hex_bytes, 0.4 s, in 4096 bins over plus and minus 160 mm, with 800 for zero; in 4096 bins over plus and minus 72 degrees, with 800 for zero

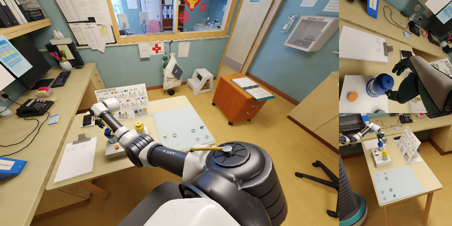R -410 589 457, 0 100 1, -97 0 24, 46, tips 15 16 124, 24 77 125, 6 78 125, -10 40 62, -21 39 57. Base. Head -43 45. Camera 1562, 0 71 70, 100 0 0

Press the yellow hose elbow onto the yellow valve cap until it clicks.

68545B6757FF80189386F8008008008008008008008008008017FF80E80180281D800800800800800
